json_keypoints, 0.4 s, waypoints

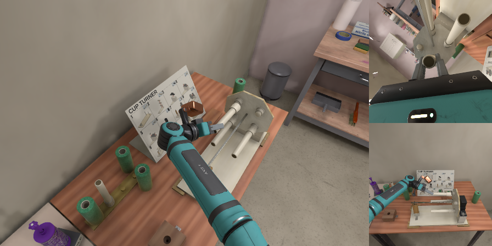R 413 -636 254, -63 -70 -33, 61 -19 -77, 26. Base. Camera 373 -37 948, 19 -63 -76, -95 -31 2
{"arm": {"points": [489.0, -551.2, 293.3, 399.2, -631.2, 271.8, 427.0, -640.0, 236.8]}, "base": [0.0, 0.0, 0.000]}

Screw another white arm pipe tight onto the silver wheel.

{"arm": {"points": [490.1, -548.6, 292.8, 407.9, -631.0, 261.8, 420.3, -635.0, 246.2]}, "base": [0.0, 0.1, 0.001]}
